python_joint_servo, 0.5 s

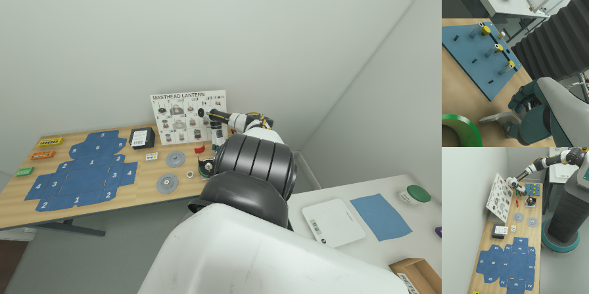R joints -4 55 68 87 -106 -155, 205 -520 849, 10 19 -98, -68 73 7, 21, tips 15 29 124, 23 65 125, 6 65 125, -10 41 66, -21 39 59. Torso joints 460. Base. Head -69 54. Camera 17 -75 1553, 22 -55 -81, -93 -37 0
arm.servo_j([-0.064, 0.968, 1.188, 1.512, -1.853, -2.711])
arm.gripper.move(0.021)
arm.move_thumb(0.015, 0.029, 0.124)
arm.move_index(0.023, 0.065, 0.125)
arm.move_middle(0.006, 0.065, 0.125)
arm.move_ring(-0.010, 0.041, 0.066)
arm.move_little(-0.021, 0.039, 0.059)
torso.move(0.460)
base.move(0.000, 0.000, 0.000)
head.move(-1.196, 0.940)

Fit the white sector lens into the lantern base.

arm.servo_j([-0.066, 0.969, 1.190, 1.514, -1.851, -2.709])
arm.gripper.move(0.006)
arm.move_thumb(0.015, 0.036, 0.124)
arm.move_index(0.023, 0.056, 0.126)
arm.move_middle(0.006, 0.056, 0.125)
head.move(-1.195, 0.940)
